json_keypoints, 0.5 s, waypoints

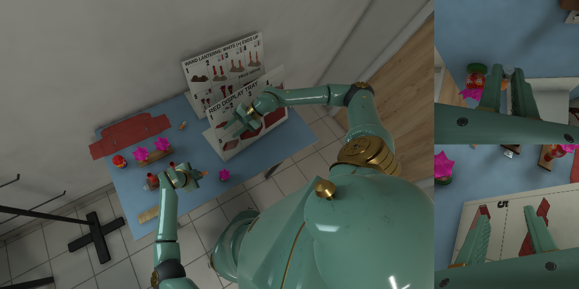R 427 -252 183, 33 57 -75, 88 9 46, 42. L 431 -44 72, -12 -52 -84, 88 -45 15, 13. Base. Camera 223 131 997, 23 -34 -91, -78 -62 3
{"right": {"points": [387.1, -320.6, 273.5, 399.9, -254.8, 169.3, 454.6, -249.5, 197.7]}, "left": {"points": [445.5, 18.9, 172.9, 445.4, -51.0, 74.0, 416.4, -36.4, 69.1]}, "base": [0.0, 0.0, 0.000]}

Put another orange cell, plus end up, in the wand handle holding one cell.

{"right": {"points": [387.1, -320.3, 273.4, 399.9, -254.6, 169.1, 454.6, -249.3, 197.5]}, "left": {"points": [447.4, 46.0, 235.8, 458.3, -38.3, 150.6, 452.7, -23.9, 137.9]}, "base": [0.0, 0.1, 0.000]}
